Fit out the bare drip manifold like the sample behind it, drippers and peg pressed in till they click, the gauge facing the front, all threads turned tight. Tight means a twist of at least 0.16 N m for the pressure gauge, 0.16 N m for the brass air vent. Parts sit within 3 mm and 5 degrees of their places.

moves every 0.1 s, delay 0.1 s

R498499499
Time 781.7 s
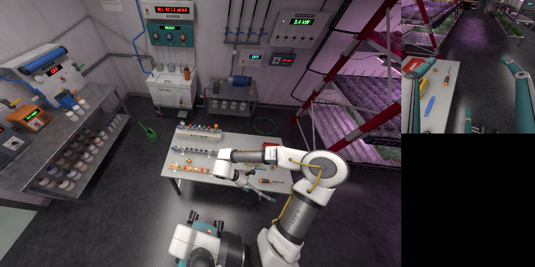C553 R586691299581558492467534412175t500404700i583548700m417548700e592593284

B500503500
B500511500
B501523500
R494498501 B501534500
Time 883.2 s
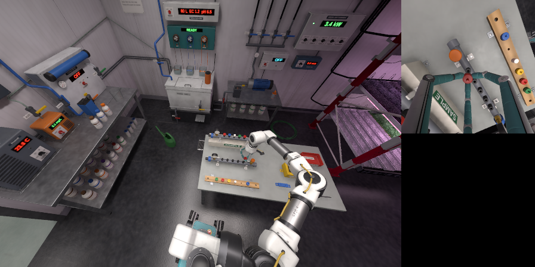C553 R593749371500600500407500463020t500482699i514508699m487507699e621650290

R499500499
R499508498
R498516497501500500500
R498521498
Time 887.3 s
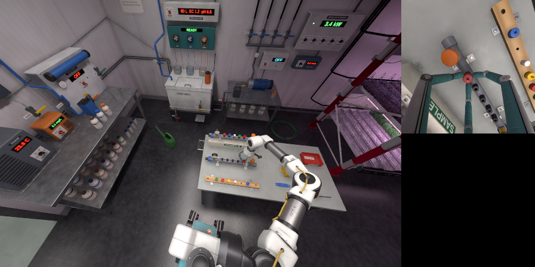C553 R593761370500600501407500463024t500480697i516510698m486509698e621657290

R477476486
R462481478t500496501
R450488472e499486500
R446493470e495487504
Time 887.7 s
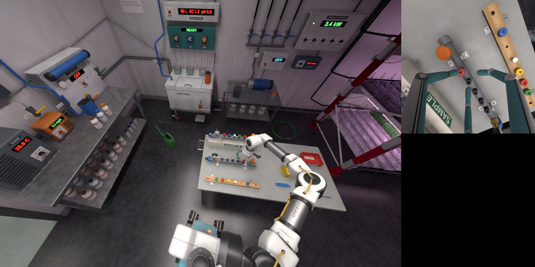C553 R586754366500600501407500463052t500466699i528516699m473516699e622652289

R445497469i501500500m499500500
R445499469499500500500
R445499468
R446499469
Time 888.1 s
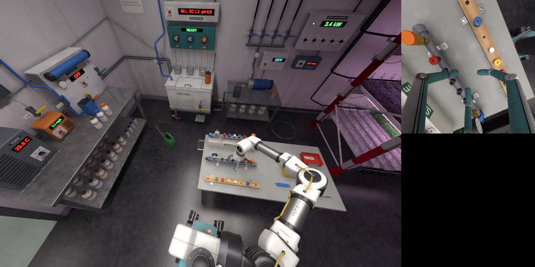C553 R567752356500600501407501463053t500467699i528516699m472516699e620647291

R445499469
R446501469
R446506469
R450512471
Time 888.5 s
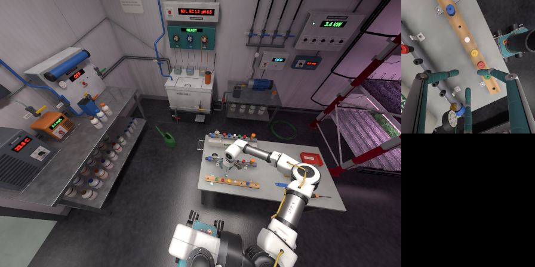C553 R548752344500600501407501463053t500467699i529516699m472516699e614645296

R463522479499500500500
R479527488e487514511
R492522495
hold
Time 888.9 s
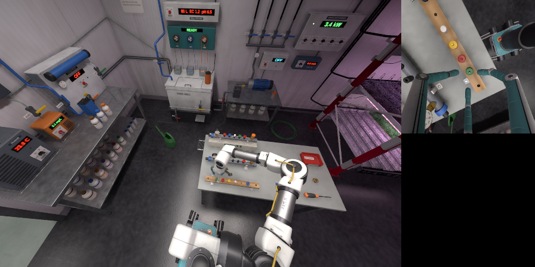C553 R535759336501600500407501463053t500467699i529517699m472516699e607649302

hold
hold
R499509498t500503500i498499500m502499500
R500518497t500505500i496498500m504498500
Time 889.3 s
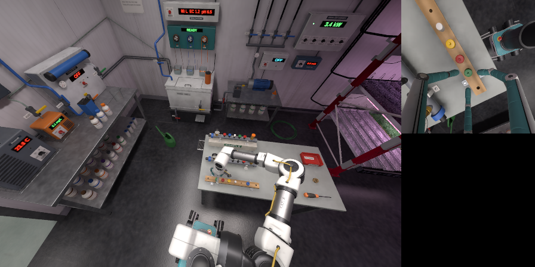C553 R535762336500600500407500463053t500467699i529517699m472516699e606650303

R500524497
R500522498t500505500i496498500m504498500
R499518499t500505500i496498500m504498500
R499512499t500505500i496498500
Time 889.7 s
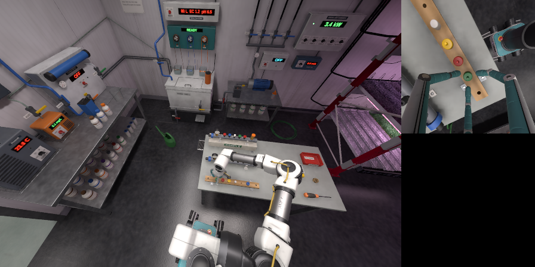C553 R535770335500600500407500463043t500473699i525514699m476514699e606654303

R499507499t500505500i496498500m503498500
Rt500505500i497498500m503498500
Rt500505500i497498500m503498500
Rt500505500i497498500m503498500
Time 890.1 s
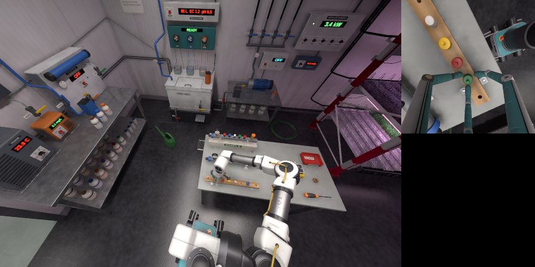C553 R535773335500600500407500463033t500479699i520512699m479512699e605657304

Rt500505500i497498500m503498500
Rt500505500i497498500m503498500
Rt500499500i497498500m503498500
Ri497498501m499500501
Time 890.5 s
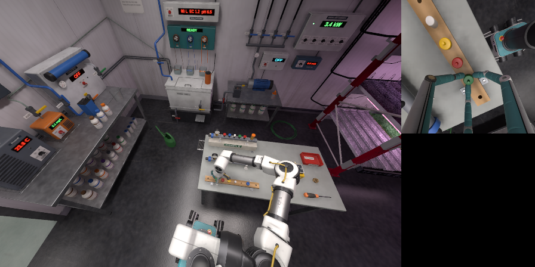C553 R535773335500600500407500463024t500484700i516510699m483510699e605656304

Rt500502499i499500500m501500500
Rt500508498i493497498m507496498
R499500500t500514496i487493495m514492495
Rt500511497i488493496m513493496
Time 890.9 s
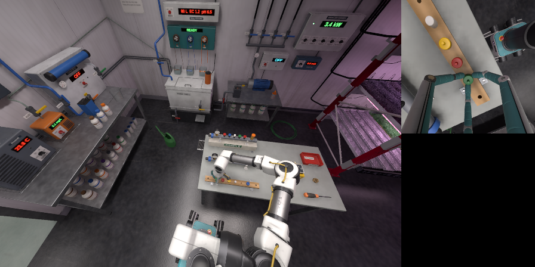C553 R535773335500600500407500463022t500484699i515509699m483509699e605656304

Ri489493496m512493496
R500494501i488493495m512493495
R504485504i489494496m511493496
R515477512
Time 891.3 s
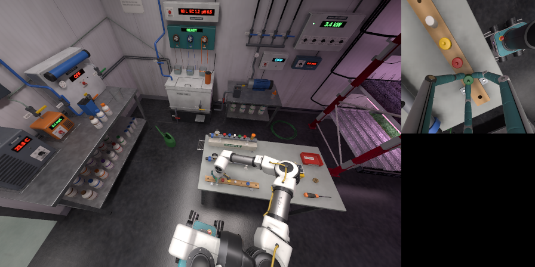C553 R535773335500600500407500463020t500485699i515508699m484509699e605656304

R528473522
R539473529
R544474533e520489484
R545476534e518491485
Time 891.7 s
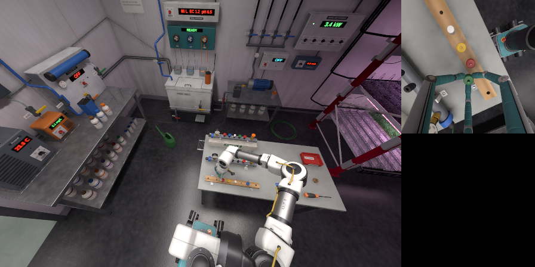C553 R542766341500600500407500463020t500485699i514509699m484509699e611652300

R545477534e515494487
R545477535e512495489
R545477535
R545478535
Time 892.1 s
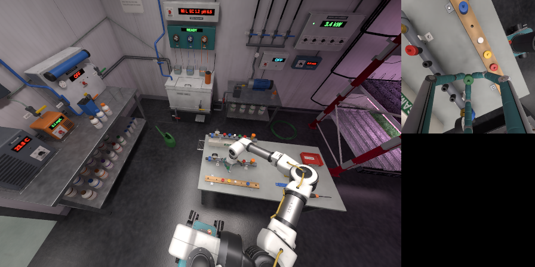C553 R560756355500600500407500463020t500485699i514509699m484509699e616649295

R545477535
R540484531
R533493525
R522500516i488494496m512493496
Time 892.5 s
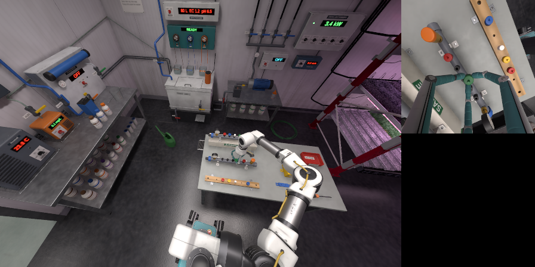C553 R576748367500600500407500463020t500485699i514509699m484509699e618648293

R510502508
R502500502
hold
hold
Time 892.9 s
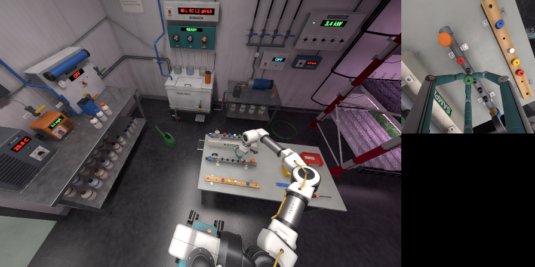C553 R582748372500600500407500463020t500485699i514509699m484509699e617649294

hold
R500509498500500501500
R502517498
R502522498
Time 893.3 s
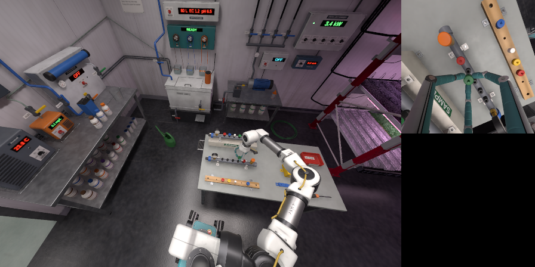C553 R582750372500600500407500463020t500485699i514509699m484509699e617650294

R501520499
R499516499i489493496m513494496
R498512499
R498508499501500500500
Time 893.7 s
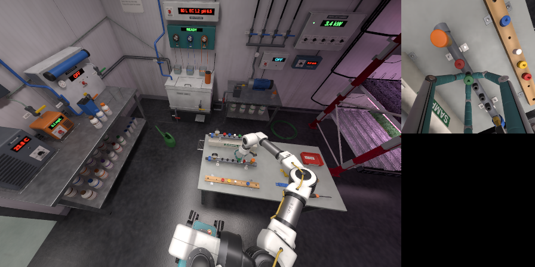C553 R583757371499600500407499463020t500486699i514509699m484510699e617654294

R498506499
R499503499
hold
hold
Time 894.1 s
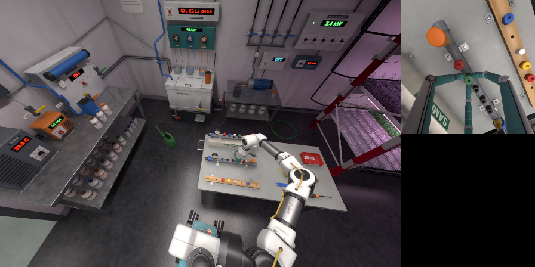C553 R583760372499600500407499463020t500486699i515509699m484510699e617656294

hold
R499501499t500517494i478489491m522487491
R499504499t500527489i466482483m534480483
R498507499t500530487i462479480m538477480
R498509499t500533484i457476476m543474475
R498512499t500537482i453474472m547472471
